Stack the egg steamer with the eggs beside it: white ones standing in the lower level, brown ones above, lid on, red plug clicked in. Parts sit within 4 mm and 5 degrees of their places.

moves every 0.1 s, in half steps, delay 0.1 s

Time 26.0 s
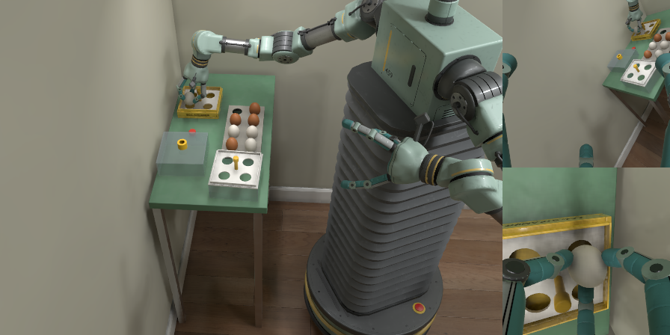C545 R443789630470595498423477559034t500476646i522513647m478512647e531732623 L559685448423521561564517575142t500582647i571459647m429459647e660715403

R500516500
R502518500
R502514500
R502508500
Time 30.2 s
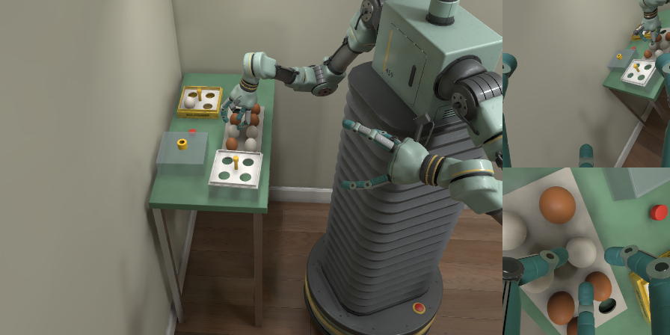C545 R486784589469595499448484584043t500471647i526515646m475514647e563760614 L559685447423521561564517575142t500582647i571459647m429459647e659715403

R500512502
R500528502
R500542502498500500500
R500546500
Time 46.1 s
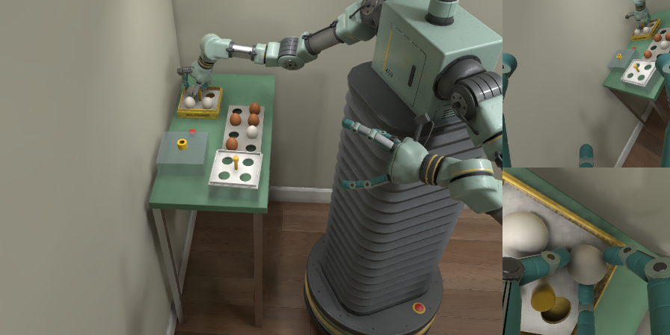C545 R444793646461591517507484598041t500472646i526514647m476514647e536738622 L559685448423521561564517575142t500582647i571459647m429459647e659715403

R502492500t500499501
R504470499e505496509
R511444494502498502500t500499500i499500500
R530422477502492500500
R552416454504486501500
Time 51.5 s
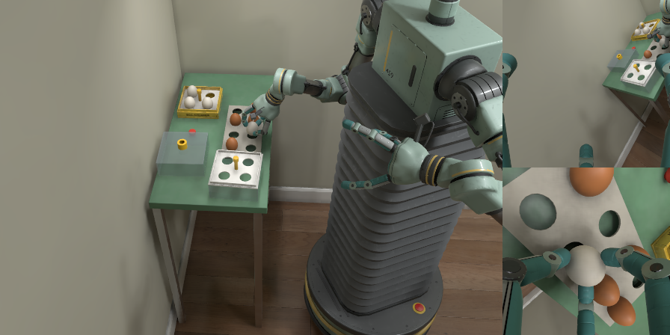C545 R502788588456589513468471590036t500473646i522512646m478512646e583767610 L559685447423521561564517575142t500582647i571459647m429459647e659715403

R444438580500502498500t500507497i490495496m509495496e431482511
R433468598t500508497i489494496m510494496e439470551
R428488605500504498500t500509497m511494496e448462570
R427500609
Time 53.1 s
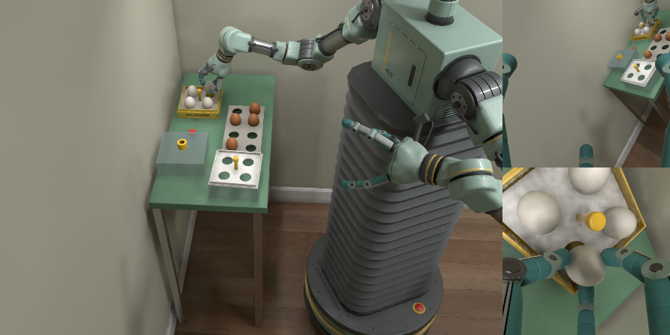C545 R461788645461591514470473591035t500474646i522512647m479512646e553746632 L559685448423521561564517575142t500582647i571459647m429459647e659715403

Rt500505498i492496497m507495497
hold
Rt500506498
Rm507496497
hold
R504496499
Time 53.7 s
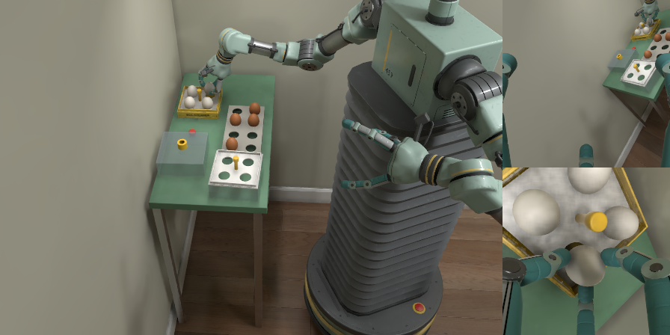C545 R461789646460591514470473591036t500473646i522512647m478512646e554746632 L559685448423521561564517575142t500582647i571459647m429459647e659715403

R505496497
hold
hold
hold
R500506502
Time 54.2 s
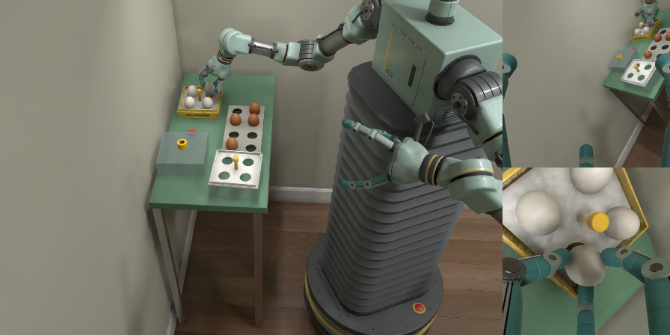C545 R461789645460591514470473591036t500473646i522512647m478512646e554746631 L559685448423521561564517575142t500582647i571459647m429459647e659715403

R499516504
R500524502
R502522500498500502500
R502514500
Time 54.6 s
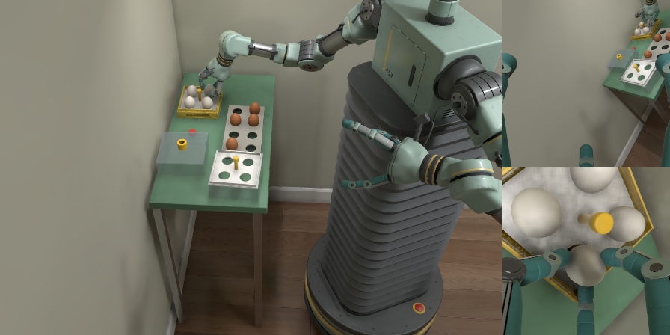C545 R461792645460591514470473591036t500473646i522512647m478512646e554746631 L559685448423521561564517575142t500582647i571459647m429459647e659715403

hold
R502500500
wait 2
Rt500503499i496498499m504498499
Rt500499500i500499500m501500500
Rt500498500i501501500m499501500
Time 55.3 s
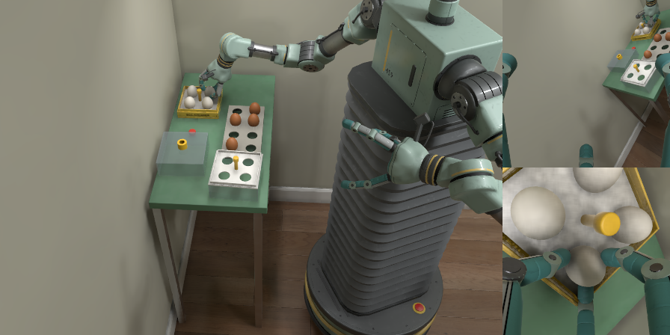C545 R461793645460591513470474592036t500473646i522513647m478512647e554747631 L559685448423521561564517575142t500582647i571459647m429459647e659715403

Rt500498500i502501500m498501500
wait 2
R505486495
R513466486
R521450461504496503500
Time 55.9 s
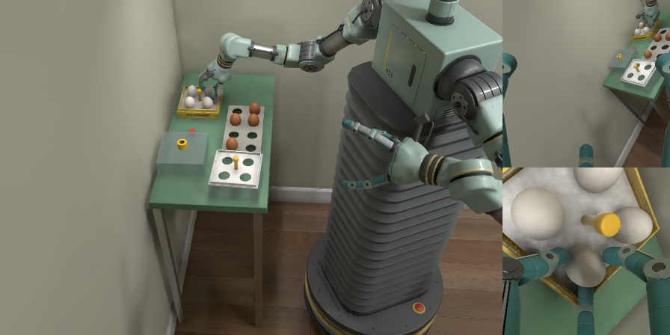C545 R461793645460591513470474592041t500471646i524514647m475514647e554747631 L559685448423521561564517575142t500582647i571459647m429459647e659715403

R532444430505490507500i501501500m499501500
R537450403509484510500
R540458385508482512500
R539468377510480512500
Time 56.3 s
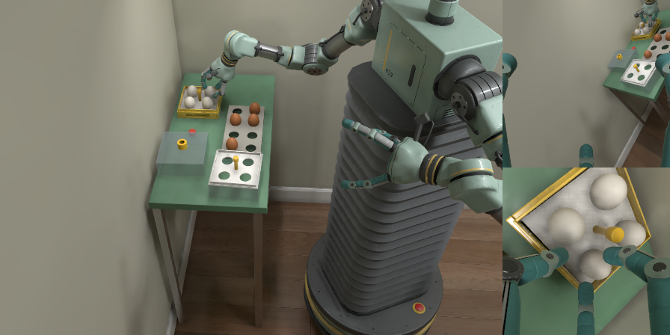C545 R465785635456589513467470589042t500471646i525514647m475514647e559750629 L559685448423521561564517575142t500582647i571459647m429459647e659715403

R539474375510480512500e531536461
R539474377510480514500e527534458
R539476377508482513500e524532453
R539476377508482513500e519530446
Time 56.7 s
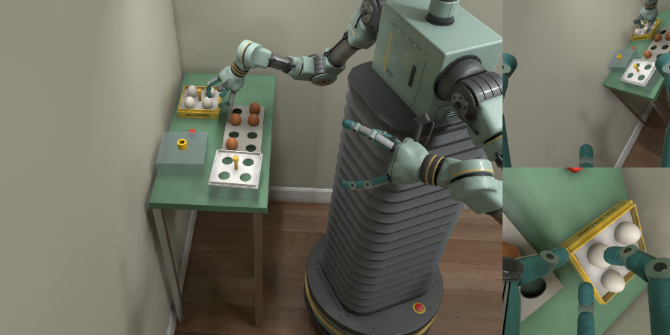C545 R471780614448585513459462583043t500471646i525515647m474514647e565757623 L559685448423521561564517575142t500582647i571459647m429459647e659715403

R539476377508480512500
R539476377510480512500
R539476377510480512500
R539476377508480513500e511522437
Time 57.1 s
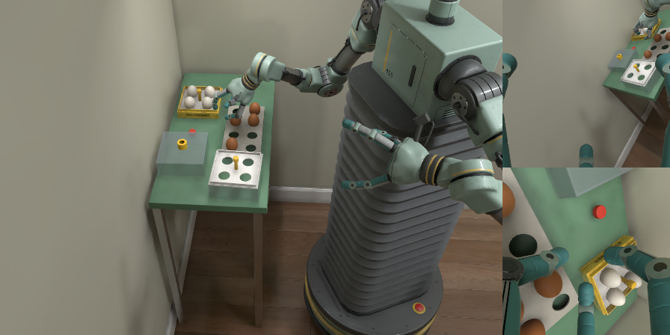C545 R477776593441580512453454576043t500471646i525515647m474514647e568762613 L559685448423521561564517575142t500582647i571459647m429459647e659715403

R537474376508480513500e508518439
R537476376508480513500e504516438
R537476376510480514500e503514434
R539476379510480512500e503512434
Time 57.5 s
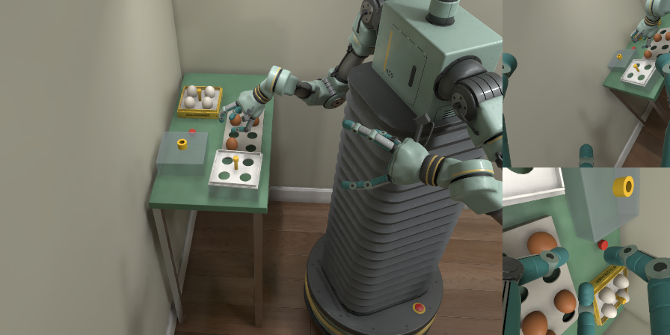C545 R484772571434574508449447567043t500471646i525515647m474514647e570765602 L559685447423521561564517575142t500582647i571459647m429459647e659715403

R539476379510480512500e501508431
R539478379508480512500e501504433
R539484379508480513500e500502437
R534496392506484511500e500502451
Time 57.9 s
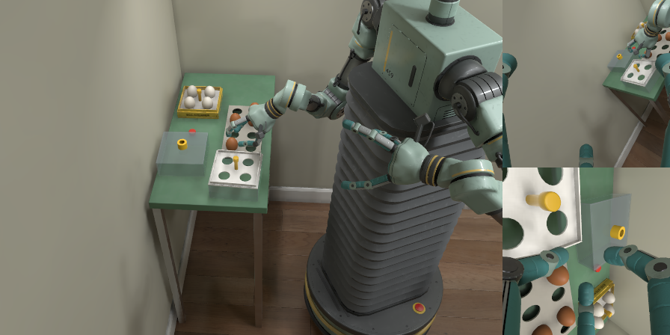C545 R490768550428569505446439557043t500471646i525515647m474514647e571767590 L559685447423521561564517575142t500582647i571459647m429459647e659715403

R526512417505488509500
R517516448
R510514475502496502500
hold
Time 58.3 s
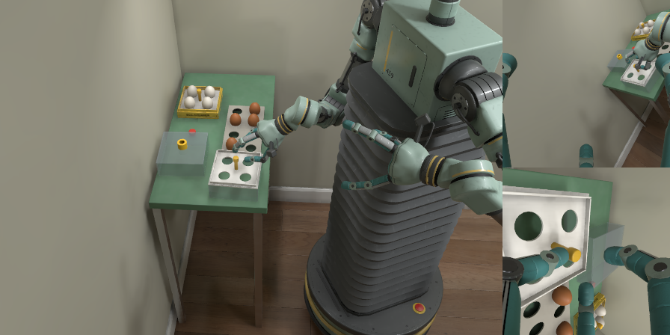C545 R494769533424564501445434551043t500471646i525515647m474514647e571767584 L559685447423521561564517575142t500582647i571459647m429459647e659715403

R502500500
hold
hold
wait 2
R501498504
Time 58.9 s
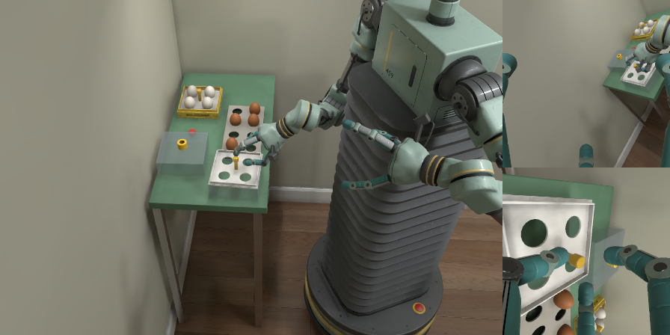C545 R495770532423564501445433550043t500471646i525515647m474514647e571767584 L559685447423521561564517575142t500582647i571459647m429459647e659715403

R499498506
hold
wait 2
Rt500503501i497499501m497502500
hold
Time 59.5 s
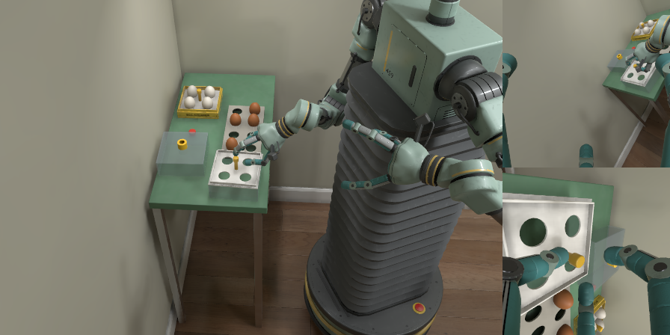C545 R495770533423564501445433550043t500471646i525515647m474514647e571767584 L559685447423521561564517575142t500582647i571459647m429459647e659715403

Rt500503501m497502500
Rt500503501i498498501
Rt500503501i498498501
Rt500503501i498498501
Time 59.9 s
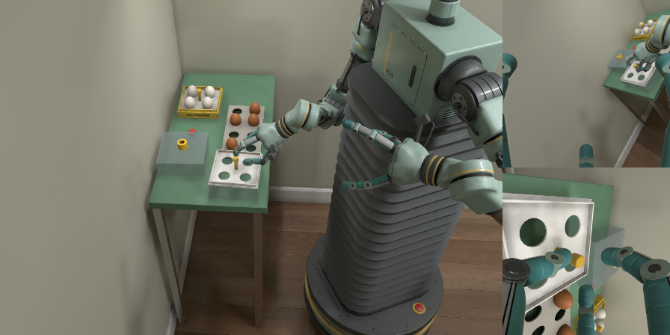C545 R495770533423564501445433550040t500475648i523513648m471516647e571767584 L559685447423521561564517575142t500582647i571459647m429459647e659715403

Rt500503501i497499501
Rt500503501i497499501
Rt500503501
Rt500504500i497498500
Rt500506499i496497499
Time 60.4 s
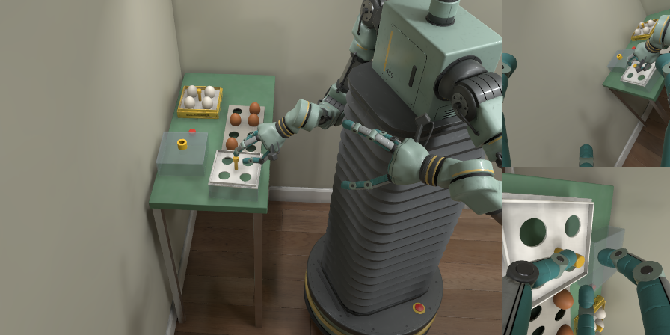C545 R495770533423564501445433550035t500480650i519511650m471517647e571767584 L559685447423521561564517575142t500582647i571459647m429459647e659715403

Rt500506499i496497499
Rt500506499i496497499
Rt500506498i496498499
R500504502t500506498i496498499
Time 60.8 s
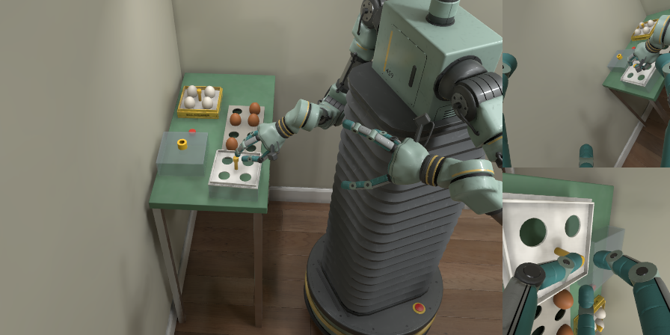C545 R495770533423564501445433550026t500487648i515508649m471517647e571767584 L559685447423521561564517575142t500582647i571459647m429459647e659715403

R491516503498500500500i496498499
R485530504i496498499
R479536505i496498499
R481536505i496498499e480494523
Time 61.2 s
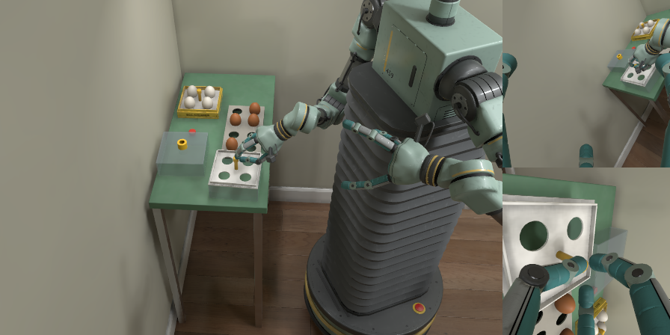C545 R493773532423564501445434551020t500492646i510506648m471517647e571767585 L559685447423521561564517575142t500582647i571459647m429459647e659715403

R483528503
R489518504
R496508501
R500502502
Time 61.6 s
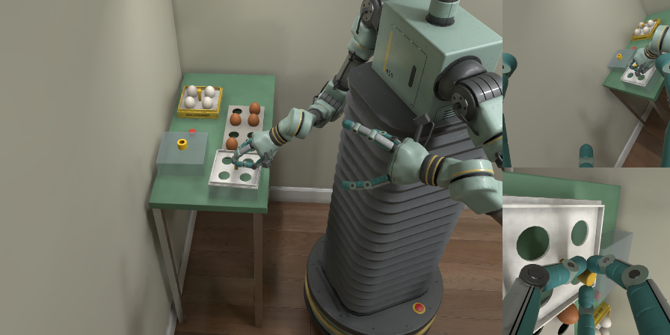C545 R490778533424564501445434551018t500492647i508505647m471517647e568767589 L559685447423521561564517575142t500582647i571459647m429459647e659715403

hold
hold
Rt500504500i496497499m505497500
hold
Rm505497500
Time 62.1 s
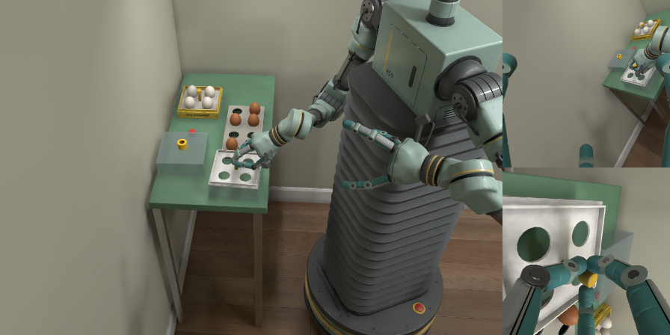C545 R490778533424564501445434551015t500493647i507504647m473515647e568767589 L559685447423521561564517575142t500582647i571459647m429459647e659715403

Rm505497500
Rt500503498i496497497m503498499
Rt500507496i491494494m507496497
Rt500509495i488493493m509495496
Rt500510495i487492492m511494495
R502482502t500511494i486491491m512493495
R502456502
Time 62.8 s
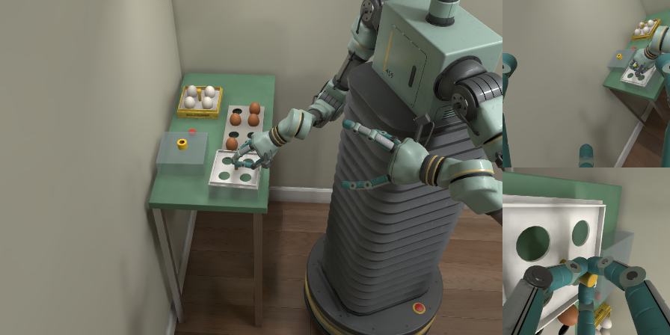C545 R490778533424564501445434551010t500495647i506504647m477513646e568767589 L559685447423521561564517575142t500582647i571459647m429459647e659715403

R499422508m512494495
R495394517500498500500e483494455
R487388542t500512493i485490489m514494494e475490467
R475402575500498500500t500513492i483489488m516493493e468488499
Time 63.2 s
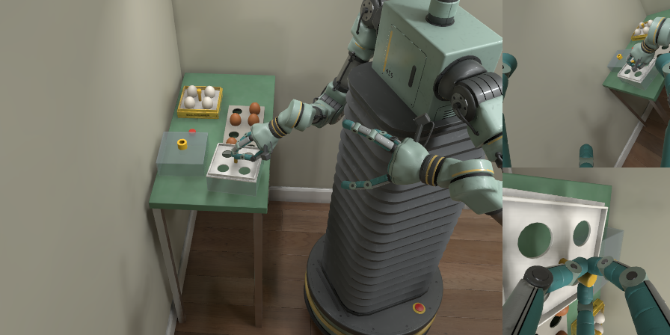C545 R490768533424565500444434551010t500495647i505504647m477512646e567766584 L559685447423521561564517575142t500582647i571459647m429459647e659715403

R464430604t500515491i481488486m517492492e470488535
R459458623500498500500t500514492e471488574
R456478630e477484602
R455490634500498500500e482478619
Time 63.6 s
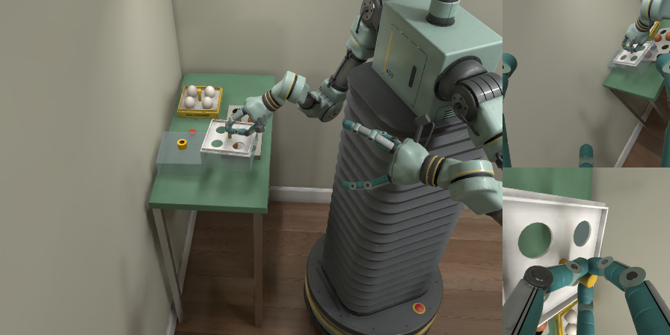C545 R484755548424565499444434550009t500495646i505505647m477512646e562764588 L559685447423521561564517575142t500582647i571459647m429459647e659715403

R453494634e487470626
R453494632e491462628
R453494632500498500500
R455494632
